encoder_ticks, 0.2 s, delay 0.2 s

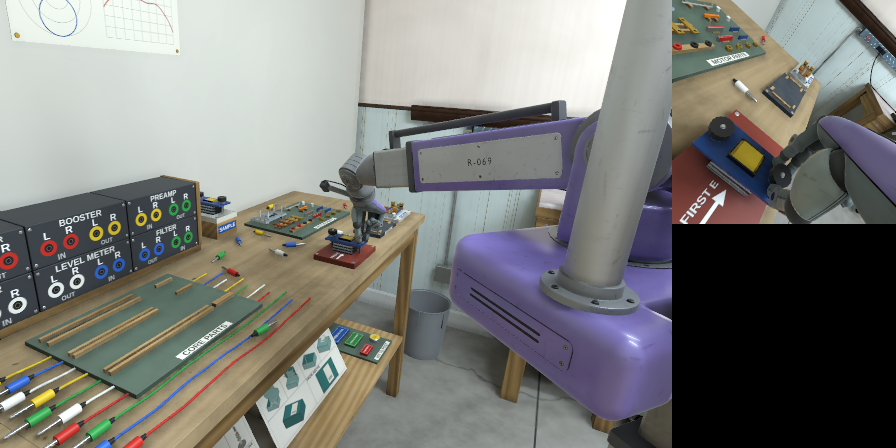R joints -15 76 83 -36 -62 75, 666 74 63, 0 1 -100, 69 -73 -1, 17, tips 15 32 121, 24 65 123, 6 64 122, -8 29 64, -17 31 57. Torso joints 701. Base. Camera -312 568 466, 87 -37 -32, -38 -92 5
1879,2912,83,1637,1348,2905,17,15,32,121,24,65,123,6,64,122,-8,29,64,-17,31,57,701,0,0,2048

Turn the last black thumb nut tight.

1860,2937,186,1679,952,3407,2,17,46,116,23,58,122,6,55,119,-9,29,62,-17,31,58,701,0,0,2048
